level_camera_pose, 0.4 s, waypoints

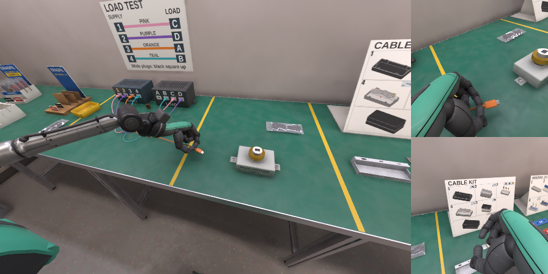R 451 79 232, -24 90 35, 83 0 56, 5, tips 17 32 107, 18 61 108, 6 43 74, -10 40 66, -22 39 60. L -63 364 333, 39 89 -24, -51 -1 -86, 0, tips 18 -38 107, 19 -51 108, 6 -45 63, -10 -43 55, -22 -42 51. Base. Head 18 30. Camera 399, -5 68 73, 100 8 0
R613520308476590535583500556005t500500500i500500500m500500500r500500500l500500500 L484591333539589476449499414000t500500500i500500500m500500500r500500500l500500500 B500500500 E500500

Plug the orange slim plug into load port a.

R613520308476590535583500556004l500500499 L477580349545588488477499403000t501491495i502509494m500501500l501501501
